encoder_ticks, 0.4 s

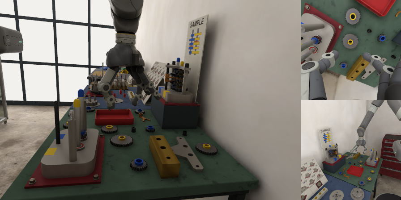R joints 39 35 20 120 -31 33 -28, 493 -166 147, 1 1 -100, 95 30 2, 63, tips 0 -44 176, 30 125 157, 0 42 178, -30 121 160. Torso joints 885. Base. Camera 356 -711 300, 37 89 -25, 93 -37 8
2490,2442,2277,3409,1696,2426,1726,63,0,-44,176,30,125,157,0,42,178,-30,121,160,885,0,0,2048

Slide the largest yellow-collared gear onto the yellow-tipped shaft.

2434,2546,2209,3391,1676,2310,1805,63,0,-44,176,30,125,157,0,42,178,-30,125,157,885,0,0,2048
